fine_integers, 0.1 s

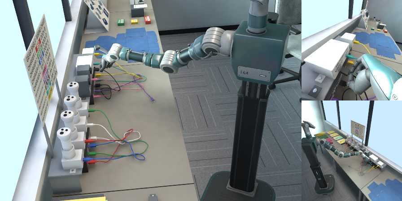R -80 -890 123, 25 -43 -87, -87 -50 0, 0, tips 17 35 107, 19 53 109, 6 43 74, -10 41 66, -22 39 60. Base. Camera 1439 216 1168, -73 -38 -57, -43 90 -5
-8022,-89043,12308,24327,-14086,6518,0,1729,3499,10691,1883,5306,10851,631,4333,7398,-970,4063,6620,-2152,3944,5973,0,0,0

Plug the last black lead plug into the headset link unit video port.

-7536,-89858,12542,24268,-14031,6557,51,1729,3499,10591,1873,5039,10744,619,4337,7330,-970,4064,6626,-2112,3946,5902,-4,10,-14
